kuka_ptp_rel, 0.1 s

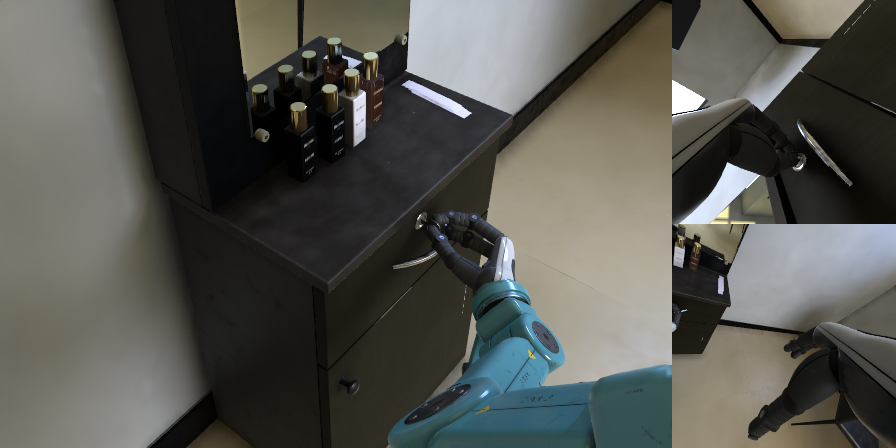R joints 126 33 -79 119 68 -97 83, 583 -93 829, 0 0 -100, 100 0 0, 96, tips 15 -12 123, 21 106 124, 4 106 125. L joints 56 20 -63 56 -80 -47 38, 746 251 494, 76 65 3, -65 76 7, 0, tips 15 -40 124, 20 -52 125, 3 -52 125. Torso joints 26. Camera 47 436 1186, 72 -6 -69, -9 -100 -2

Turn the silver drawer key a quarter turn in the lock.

L: GRIP(0.5)
